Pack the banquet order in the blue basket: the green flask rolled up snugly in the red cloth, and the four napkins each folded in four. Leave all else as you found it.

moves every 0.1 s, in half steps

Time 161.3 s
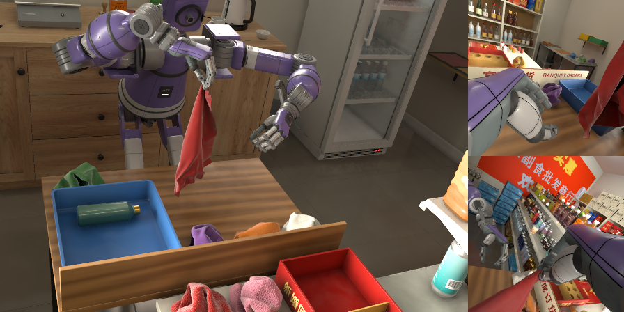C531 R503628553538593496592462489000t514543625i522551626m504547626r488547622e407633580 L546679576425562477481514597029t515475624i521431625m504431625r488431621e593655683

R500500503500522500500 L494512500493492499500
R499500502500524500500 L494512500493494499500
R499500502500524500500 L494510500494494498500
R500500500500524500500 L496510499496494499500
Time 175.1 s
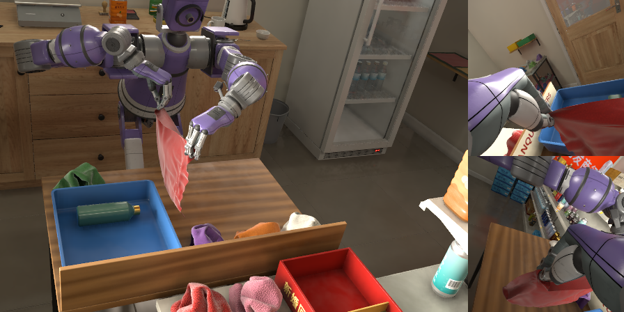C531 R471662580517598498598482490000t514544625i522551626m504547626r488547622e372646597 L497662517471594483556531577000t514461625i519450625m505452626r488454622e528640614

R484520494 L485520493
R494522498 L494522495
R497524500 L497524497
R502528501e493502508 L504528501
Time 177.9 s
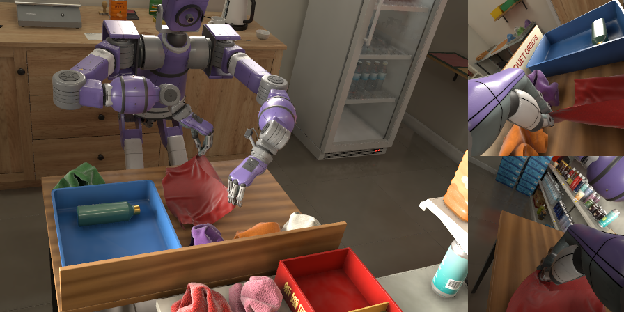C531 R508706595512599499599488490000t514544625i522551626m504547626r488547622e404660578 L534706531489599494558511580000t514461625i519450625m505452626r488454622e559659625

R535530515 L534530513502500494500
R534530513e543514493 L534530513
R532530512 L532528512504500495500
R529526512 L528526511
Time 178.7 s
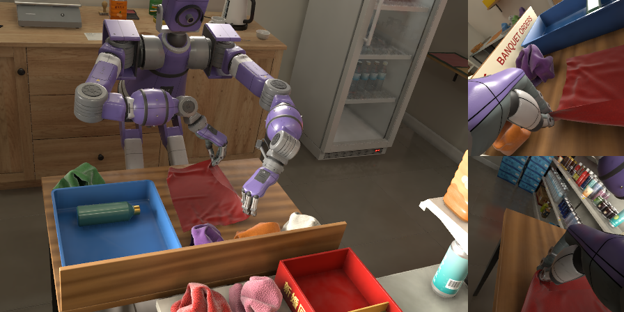C531 R520718600509600499599491490000t514544625i522551626m504547626r488547622e420667576 L546718536495600497559505581000t514461625i519450625m505452626r488454622e563663628

R523524510 L523524510503498497500
R523522510 L522522508504500495500
R522520508 L522520508
R521520510500500503500 L519520509501500496500
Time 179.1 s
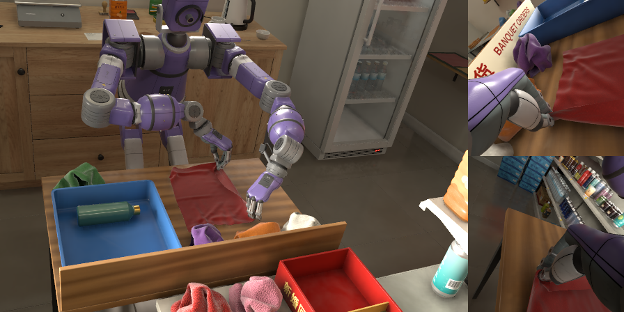C531 R525722602509600499599491490000t514544625i522551626m504547626r488547622e426671577 L551722538498600499559502581000t514461625i519450625m505452626r488454622e564665629

R519520509 L519520509501500496500
R513512506 L512512505503500497500
Le497494497
hold
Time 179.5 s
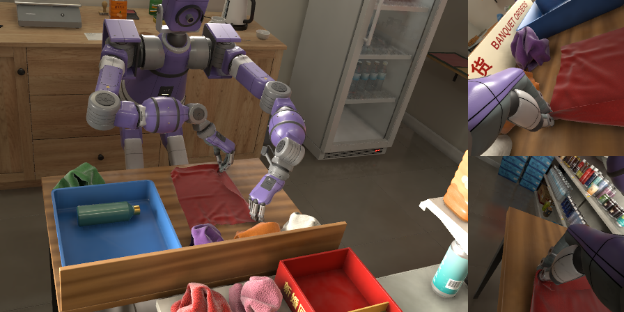C531 R527724603508600499599492490000t514544625i522551626m504547626r488547622e429672577 L553724539500600500559500581000t514461625i519450625m505452626r488454622e564666629

hold
hold
hold
R503502500500500503500t503514494r500501500
R507504498500500506500t502503498i499500499m500506500r499509502
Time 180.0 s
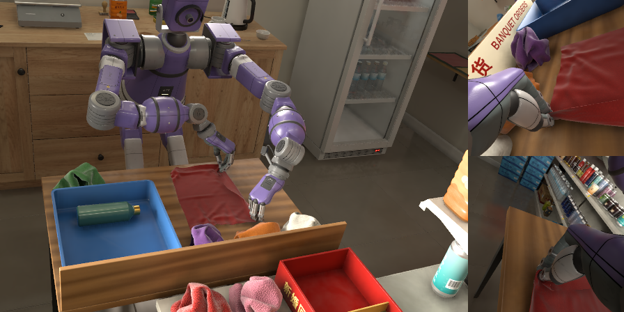C531 R527724603507600499599493490000t514543624i522551626m504547626r488548622e430672577 L553724539500600500559500581000t514461625i519450625m505452626r488454622e564665629

R511504499t501484501i499517501m499522502r498525502
R511502499t502475501i499527500m499527502r499526501
R510500498t501472500i500524499m500524500r501522498
R510500498t500483499m501514498
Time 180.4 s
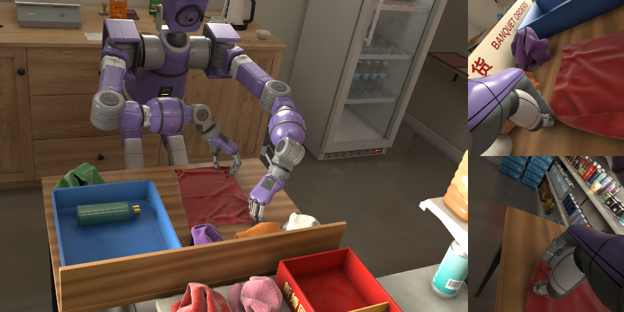C531 R529725603505600499599495490037t515522625i521575626m503573627r486574623e432672577 L553724539500600500559500581000t514460625i519450625m505452626r488454622e564665629

R510500498
R510500501i500501500e511492499
R510500501r500501500
R510500498
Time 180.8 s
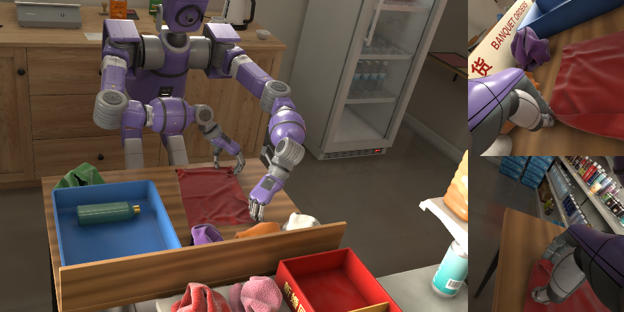C531 R531725603505600499599495490050t515514624i521580626m504580625r487580621e434671577 L553724539500600500559500581000t514460625i519450625m505452626r488454622e564665629

R510500498
R510498498
hold
hold
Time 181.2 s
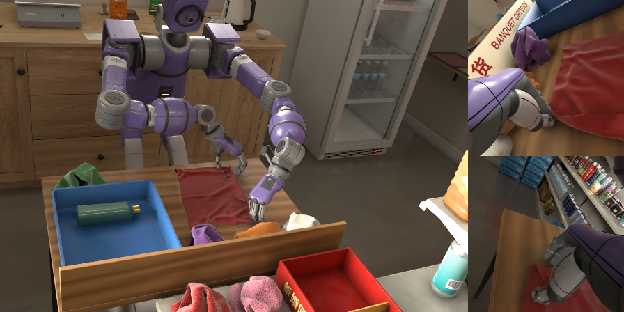C531 R533725602505600499599495490050t515514624i521579626m504580625r487580621e436671577 L553724539500600500559500581000t514460625i519450625m505452626r488454622e564665629

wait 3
R505500494
R510500485
R516500482
R516500482
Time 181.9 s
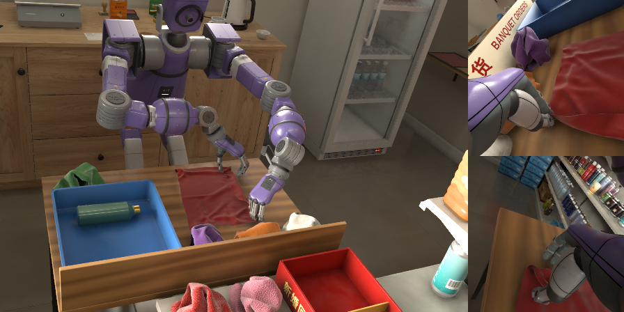C531 R535725600505600499599495490050t515514624i521579626m504580625r487580621e437671577 L553724539500600500559500581000t514460625i519450625m505452626r488454622e564665629

R516500485
R516500488
R518500489
R519500487
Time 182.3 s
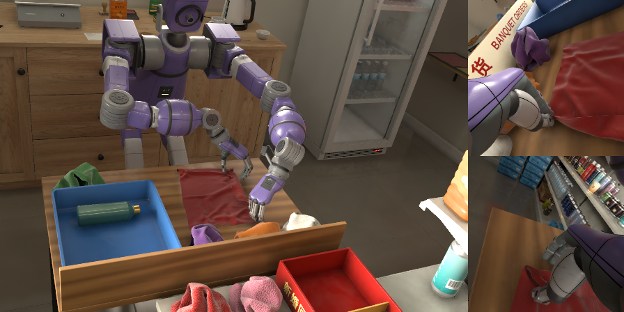C531 R538725598505600499599495490050t515514624i521579626m504580625r487580621e440670578 L553724539500600500559500581000t514460625i519450625m505452626r488454622e564665629

R520500489
R521500491
R521500494
R521500494
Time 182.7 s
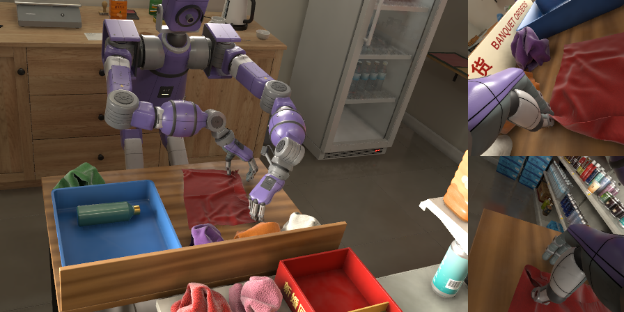C531 R542725595505600499599495490050t515514624i521579626m504580625r487580621e443670578 L553724539500600500559500581000t514460625i519450625m505452626r488454622e564665629

R521500494
R521500497
R521498497
R521498500
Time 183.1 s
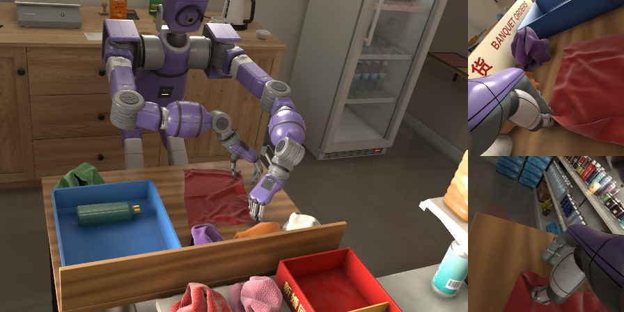C531 R546725595505600499599495490050t515514624i521579626m504580625r487580621e447670579 L553724539500600500559500581000t514460625i519450625m505452626r488454622e564665629

R523498501
R521498503
R514498502
hold
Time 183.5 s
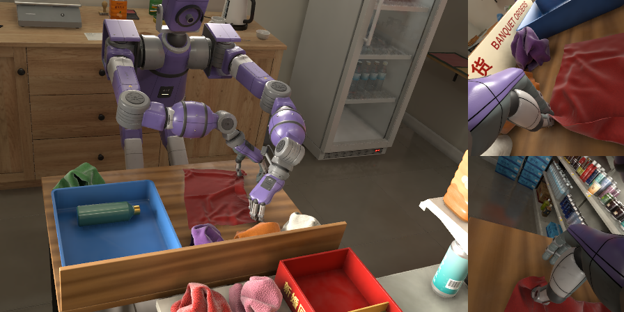C531 R551724595505600499599495490050t515514624i521579626m504580625r487580621e451670581 L553724539500600500559500581000t514460625i519450625m505452626r488454622e564665629

hold
hold
R502504501500500503500e507492501
R503508505500500506500
R505508507502500507500
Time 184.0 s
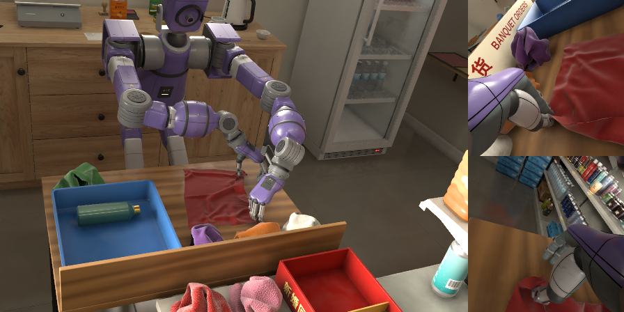C531 R551725595504600499599496490050t515514624i521579626m504580625r487580621e452669581 L553724539500600500559500581000t514460625i519450625m505452626r488454622e564665629

R503510505502500507500
R502506504
hold
hold
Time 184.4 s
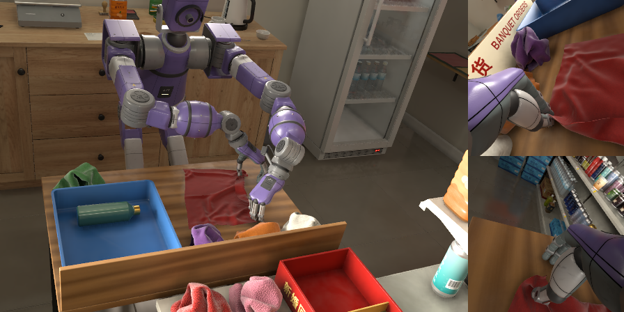C531 R551726596500600500599500490050t515514624i521579626m504580625r487580621e454669582 L553724539500600500559500581000t514460625i519450625m505452626r488454622e564665629

R497500500t500505500i500495500m500495500r500495500
hold
R494502500t501505500i500495500m500495500r500495500
R494502500t500504500i500494500m500495500r500495500
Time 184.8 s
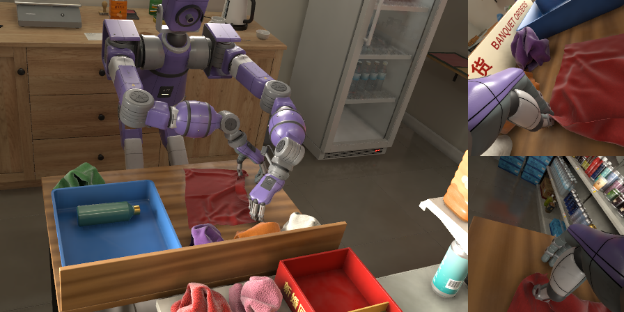C531 R550726596501600500599500490040t515519624i521574626m504574625r487574622e453669581 L553724539500600500559500581000t514460625i519450625m505452626r488454622e564665629

R494502500t500504500i500494500m500495500r500495500
R494502500t500504500i500494500m500495500r500495500
R494502500t500504500i500494500m500495500r500495500
R494502500t500504500i500494500m500495500r500495500
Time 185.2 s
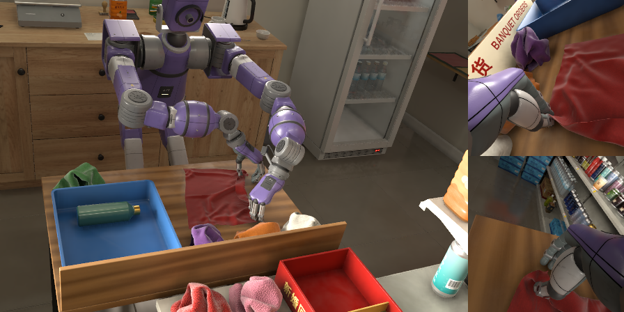C531 R549726596501600500599499490029t515523624i521567626m504568625r487568622e452669581 L553724539500600500559500581000t514460625i519450625m505452626r488454622e564665629

R494502500t500504500i500494500m500495500r500495500
R494502500t500504500i500494500m500495500r500495500
R494502500t500505500i500494500m500495500r500495500
R494502500t500505500i500493500m500495500r500495500
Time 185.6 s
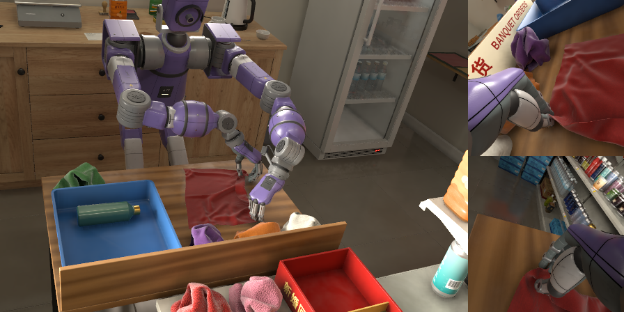C531 R548726596501600500599499490017t515528624i521560626m504561625r487561622e451669581 L553724539500600500559500581000t514460625i519450625m505452626r488454622e564665629

R493502502t500505500i500493499m500495500r500495500
R494502500t500505500i500492499m500495500r500495500
Rt500505500i500493500m500495500r500495500
Rt500505500i500495500m500495500r500495500
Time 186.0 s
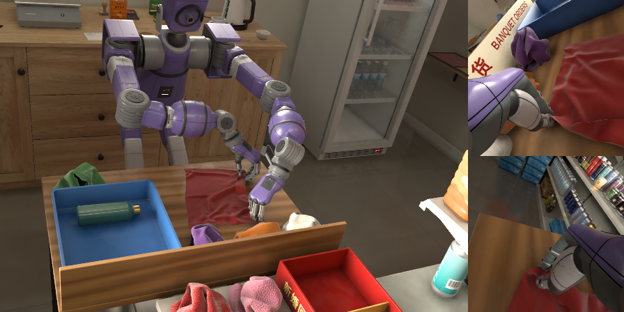C531 R547726597500600500599500490005t515533625i521551626m504555626r487555622e450669580 L553724539500600500559500581000t514460625i519450625m505452626r488454622e564665629

R500502500t500505500i500495499m500495500r500495500
Rt500506500m500494500r500495500
Rt500507500m500494500r500494500
Rt500508499
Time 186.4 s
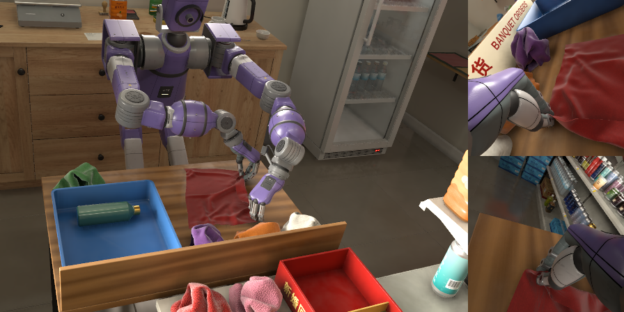C531 R547726597500600500599500490000t514536626i522549625m504549626r487548622e450669580 L553724539500600500559500581000t514460625i519450625m505452626r488454622e564665629

Rt501507498i499496499m500498499
Rt502514496i499492497m500496498
R500502500t502520493i498488495m501494497
R495494506t503522492i498487495m501494497 L503496500
R490484512 L504492498
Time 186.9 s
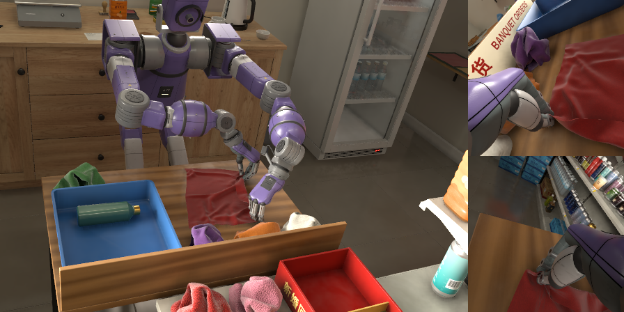C531 R547725597500600500599500490000t514537625i521549625m504548626r487547622e450669580 L553724539500600500559500581000t514460625i519450625m505452626r488454622e564665629

R487478512 L506488500
R485480514 L503488500
R484486512 L503490500
R482490511 L502494501
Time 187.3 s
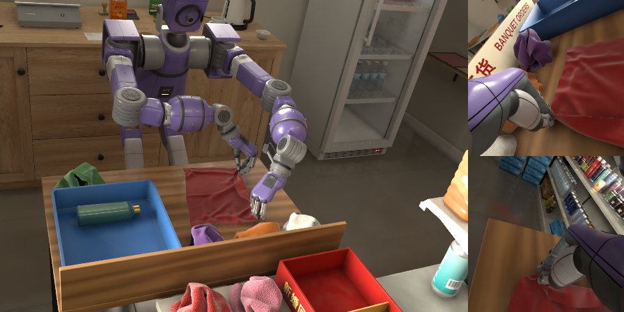C531 R544722600500600500599500490000t514537625i522548625m504548626r487547622e448668579 L554722539500600500559500581000t514460625i519450625m505452626r488454622e564664629

R481492510 L502496501
R479494509 L503496500
R478498510 L503496500
R477498509e485492495 L503496500
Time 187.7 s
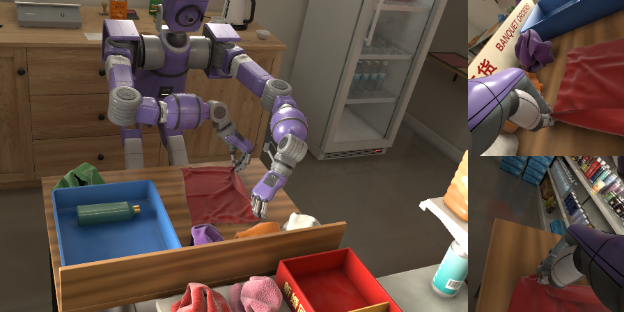C531 R540720602501600500599499490000t514537625i522548625m504548626r487547622e444667578 L554721539500600500559500581000t514461625i519450625m505452626r488454622e564664629

R472498508 L503496500
R471498506 L503496500
R468500507
R471500506
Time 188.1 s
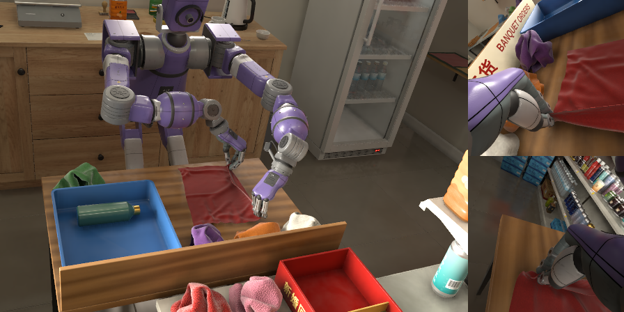C531 R534720603501600500599499490000t514537625i522548625m504548626r487547622e439666577 L554720539500600500559500581000t514461625i519450625m505452626r488454622e565664630

R482500503
R493502502
R499502502500500503500
hold
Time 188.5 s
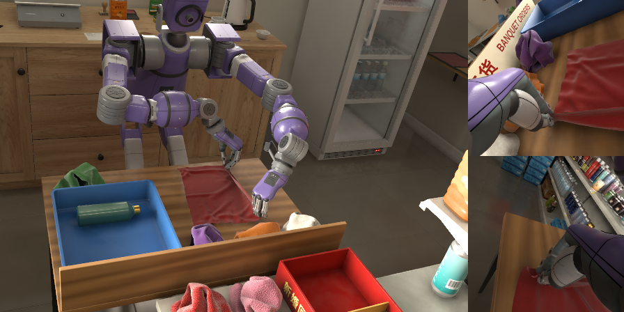C531 R531720603501600500599499490000t514537625i522548625m504548626r487547622e437666577 L554720539500600500559500581000t514461625i519450625m505452626r488454622e565664630

hold
hold
hold
R509500505 L513500503500498500500
R519500509 L522500508500494500500
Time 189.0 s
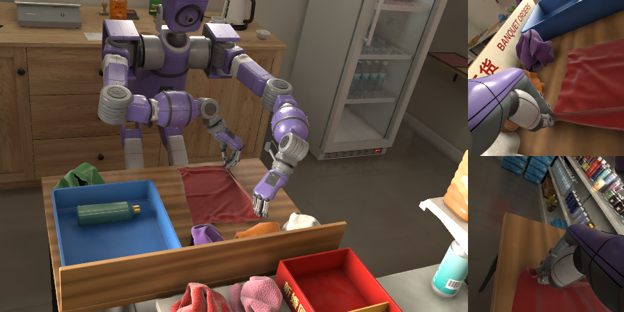C531 R532720603500600500599500490000t514537625i522548625m504548626r487547622e438666577 L556720540500600500558500581000t514461625i519450625m505452626r488454622e565664630

R525502514 L529500512500492500500
R525502514 L528502511500492500500
R524502513 L526502509500492500500
R523502510 L526502509500492500500
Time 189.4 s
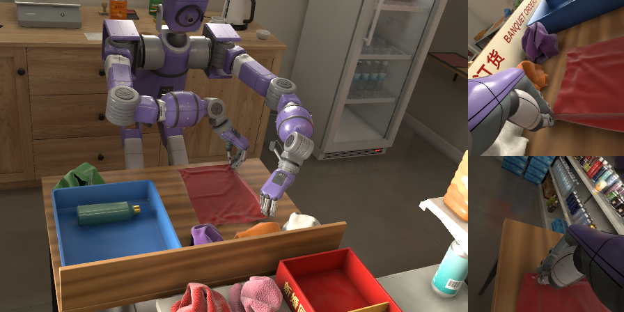C531 R537720606499600500599501490000t514537625i522548625m504548626r487547622e443667578 L561721542500600500553500585000t514461625i519450625m505452626r488454622e568664633

R522504511 L526502509500492500500
R522504511 L526504509500494500500
R522506511 L525504508
R522506511 L526506509
